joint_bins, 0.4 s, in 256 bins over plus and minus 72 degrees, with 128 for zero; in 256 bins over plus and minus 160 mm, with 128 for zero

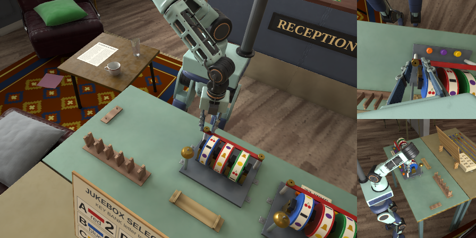R joints 38 50 76 133 -65 55 -116, 345 140 116, 0 0 -100, -29 96 0, 33. Torso joints 424. Base. Camera 941 279 855, -59 -27 -76, -46 88 5

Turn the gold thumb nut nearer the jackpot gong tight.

128 128 128 128 128 128 128 0 128 128 128 128
